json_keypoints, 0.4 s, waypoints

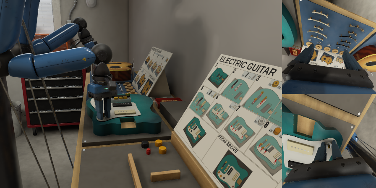R 290 -233 941, 0 0 -100, -93 -36 0, 21. L 352 286 1056, 37 0 -93, 0 100 0, 94. Base. Camera 151 -1036 1260, 32 90 -28, 94 -33 1
{"right": {"points": [289.7, -233.3, 1061.0, 309.2, -225.8, 941.1, 270.7, -240.9, 941.0]}, "left": {"points": [307.3, 286.5, 1167.5, 352.2, 343.2, 1056.0, 351.9, 229.2, 1056.3]}, "base": [0.0, 0.0, 0.000]}

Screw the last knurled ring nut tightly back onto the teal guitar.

{"right": {"points": [289.9, -233.3, 1061.0, 303.1, -228.5, 941.0, 277.1, -238.3, 941.0]}, "left": {"points": [307.4, 286.6, 1167.4, 352.4, 343.2, 1055.9, 352.0, 229.2, 1056.2]}, "base": [0.1, 0.2, 0.000]}
